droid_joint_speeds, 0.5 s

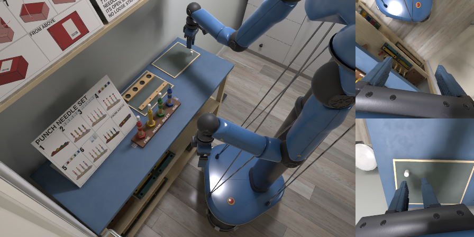R joints 51 18 76 1 -94 -25, 375 -574 108, 1 1 -100, 43 90 1, 30. L joints -11 -10 123 0 -113 11, 353 161 182, 0 0 -100, 0 100 0, 94. Torso joints 836. Base. Camera 472 628 1143, -2 -55 -84, -100 -1 3

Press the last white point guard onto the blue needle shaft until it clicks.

[0.09, 0.04, -0.07, 0.00, 0.03, -0.09, 0.68, 0.00, 0.00, 0.00, 0.00, 0.00, 0.00, 0.00, 0.000, 0.000, 0.000, 0.000]
